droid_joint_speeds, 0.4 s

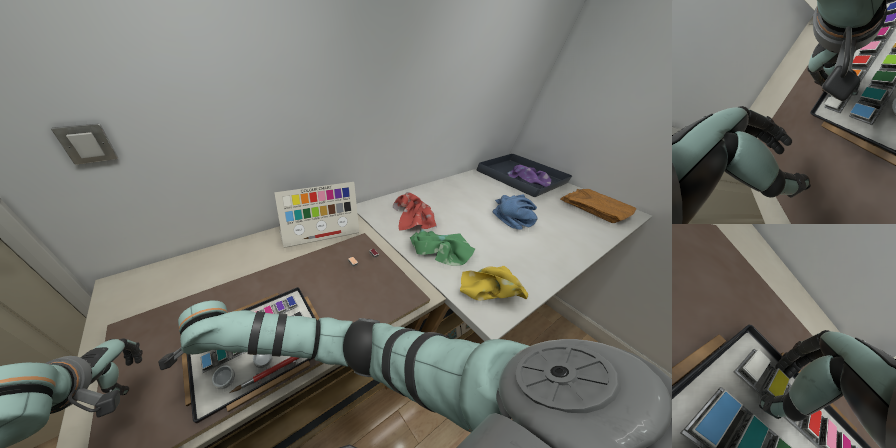R joints 46 5 -48 80 32 -98 91, 508 42 37, 0 -1 -100, 100 -1 0, 32, tips 13 17 104, 18 62 105, 4 62 105. L joints 33 52 -37 124 61 -91 72, 447 180 120, 0 0 -100, -96 26 0, 37, tips 13 -14 105, 18 -64 105, 3 -64 106. Torso joints 286. Base. Camera 113 -42 627, 67 -41 -62, -49 -87 4

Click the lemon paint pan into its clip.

[-0.02, -0.06, 0.18, 0.13, 0.23, -0.33, -0.02, 0.54, 0.000, -0.003, -0.001, 0.000, 0.004, -0.001, 0.000, 0.003, 0.000, 0.00, 0.00, 0.00, 0.00, 0.00, 0.00, 0.00, 0.54, 0.000, 0.000, 0.000, 0.000, 0.000, 0.000, 0.000, 0.000, 0.000, 0.000, 0.000, 0.000, 0.000]
